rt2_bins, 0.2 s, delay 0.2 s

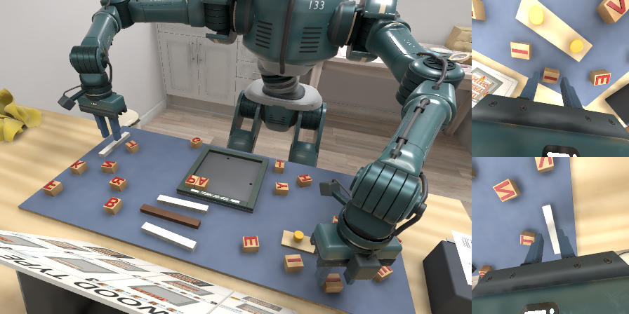R 405 -424 836, 0 -1 -100, 0 -100 1, 29. L 630 196 825, 0 0 -100, -33 95 0, 42. Base. Camera 894 75 1248, -76 -20 -61, -29 96 5

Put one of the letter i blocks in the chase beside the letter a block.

0 128 128 128 128 128 128 189 128 128 128 128 128 128 197 128 128 128
